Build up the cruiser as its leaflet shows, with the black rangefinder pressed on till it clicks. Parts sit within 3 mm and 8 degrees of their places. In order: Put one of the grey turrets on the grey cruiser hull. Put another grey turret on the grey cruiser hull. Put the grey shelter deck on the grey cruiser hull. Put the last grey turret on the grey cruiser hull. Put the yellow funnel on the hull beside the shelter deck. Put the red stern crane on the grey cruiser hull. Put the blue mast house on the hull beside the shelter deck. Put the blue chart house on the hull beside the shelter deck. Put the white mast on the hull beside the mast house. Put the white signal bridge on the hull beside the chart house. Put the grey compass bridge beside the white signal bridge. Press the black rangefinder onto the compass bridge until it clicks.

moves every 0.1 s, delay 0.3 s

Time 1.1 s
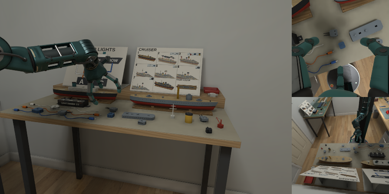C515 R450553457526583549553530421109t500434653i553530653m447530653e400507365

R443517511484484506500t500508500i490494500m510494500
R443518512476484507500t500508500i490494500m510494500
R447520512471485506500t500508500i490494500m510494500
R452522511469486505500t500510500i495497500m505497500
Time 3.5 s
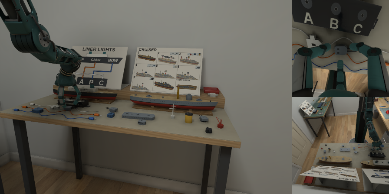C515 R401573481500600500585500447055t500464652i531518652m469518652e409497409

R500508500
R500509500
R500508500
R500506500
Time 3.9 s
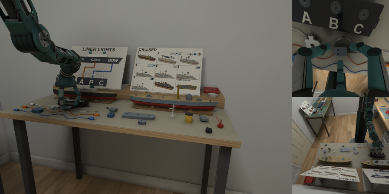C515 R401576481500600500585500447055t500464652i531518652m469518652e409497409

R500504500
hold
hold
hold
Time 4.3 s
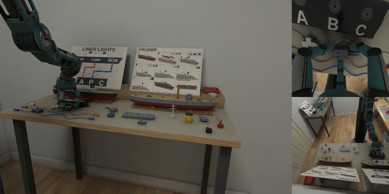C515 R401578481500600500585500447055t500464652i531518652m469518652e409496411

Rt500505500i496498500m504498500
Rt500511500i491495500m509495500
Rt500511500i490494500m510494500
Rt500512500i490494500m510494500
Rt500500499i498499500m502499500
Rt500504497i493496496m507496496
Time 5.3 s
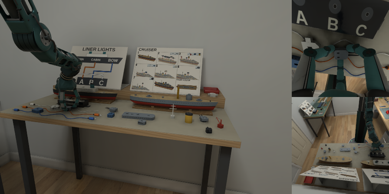C515 R401578481500600500585500447035t500475652i522513652m477513652e409496411

R500472494510496500500
R500466488516494500500
R499465483520491499500
R499466480523490498500
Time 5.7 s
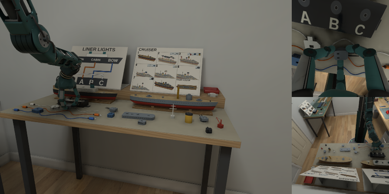C515 R401573481500600505586503449033t500476651i521512651m478513652e408500403

R499468479525489497500
R499471479525489496500
R499476480524491496500
R499483481521493497500
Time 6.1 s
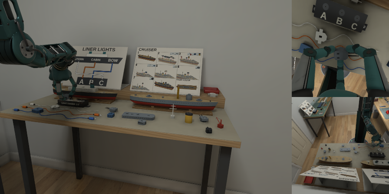C515 R401558474499593536592515463033t500476651i521512651m478513652e406506379

R499490485516495497500
R500496493
R500500499502500500500
hold
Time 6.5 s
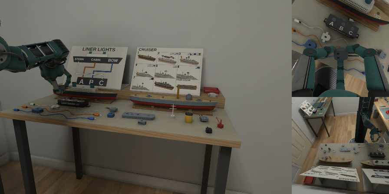C515 R400548466497577564596519481033t500476651i521512651m478513652e402507361

hold
hold
hold
B502500493
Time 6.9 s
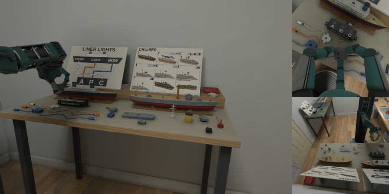C515 R400548466497574567596519482033t500476651i521512651m478513652e401507360

B507500481
R501500501 B512500466
B517499453
B521499441
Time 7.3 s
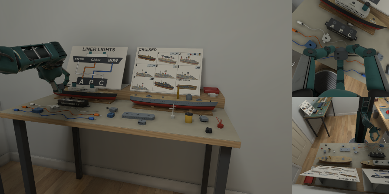C515 R402548466498574567596519481033t500476651i521512651m478513652e402507361

R502500500 B524499434
B525498429
R501500499 B526498426
B525498429
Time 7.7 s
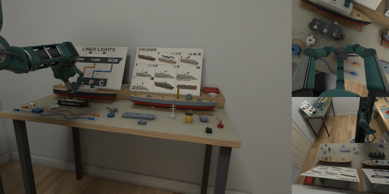C515 R423548471508574567592519467033t500476651i521512651m478513652e408507367

B524498433
R500500500 B522499440
B518499450
B514499461
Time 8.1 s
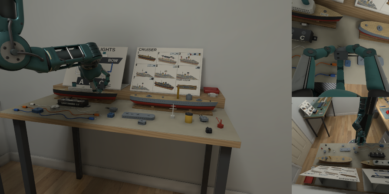C515 R455548471523574563583519448033t500476651i521512651m478513652e417507373

B509499474
R498499500 B504500489
R497499500 B506500495
B516499490
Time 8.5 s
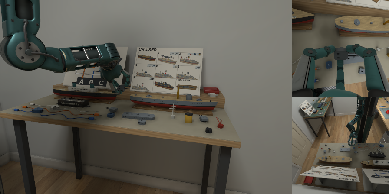C515 R475548468531574559575520436033t500476651i521512651m478513652e423507376

B530499481
B542499475
R507503503 B551498470
Rm517489491 B558498464
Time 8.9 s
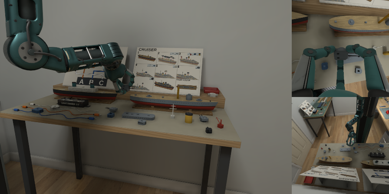C515 R481547467534574558572519434033t500476651i521512651m478513652e429507379

B562498462
B563498461
B562498460
B558498463
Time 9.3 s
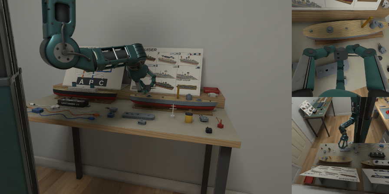C515 R511548473539574555566519427033t500476651i521512651m478513652e450507390

B551498468
Rt500512496m517489491 B541499475
Rm517489491 B530499482
R495498499500500499500m517489491 B517499489
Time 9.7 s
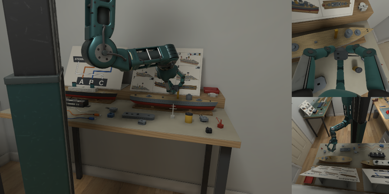C515 R545548474545574550557519420033t500476651i521512651m478513652e474507398

Rt500512495m517489491
Ri484492492m517489491
Ri484492492m517488491
Ri484492492m517488491
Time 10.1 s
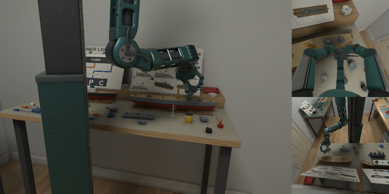C515 R560548473547574548553519417033t500476652i521512651m478513652e482507401

Ri484492492m517488491
Ri484492492m517488491
R501500500i484492492m517488491
Ri484492493m517488491
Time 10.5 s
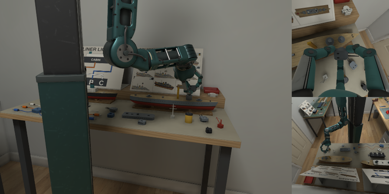C515 R558548473548574548553519417033t500476652i521512651m478513652e482507400

Ri484492493m517488491
Ri484492493m517488491
R503501502499499500500i484492492m517488491 B500500500
R509502508497498500500i483492492m517488491
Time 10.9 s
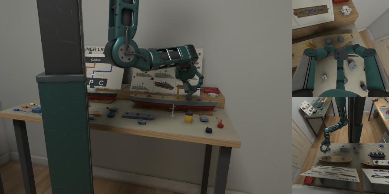C515 R559548473548574548553519417033t500476652i521512651m478513652e482507400

R513503514494496502500i483492492m517488491
R515505517488493506500i484492492m517488491
R516507517482491510500i484492492m517488491
R516508516478491514500i484492492m517488491
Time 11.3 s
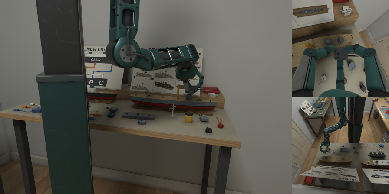C515 R561548475546576546555517418033t500476652i522512651m478513652e488507403

R515509515477491517500i484492493m517488491
R514509514478492518500i484492493m517488491
R513510512480493518500i484492493m517488491
R509512509484494515500i484492492m517488491
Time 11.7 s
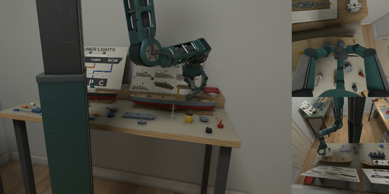C515 R567552482528592528563504423033t500476652i521512651m478513652e511504418

R506514506489495510500i483492492m517488491
R502510503494497505500i483492493m517488491
R500503501498499502500i484492493m517488491
Ri484492493m517488491
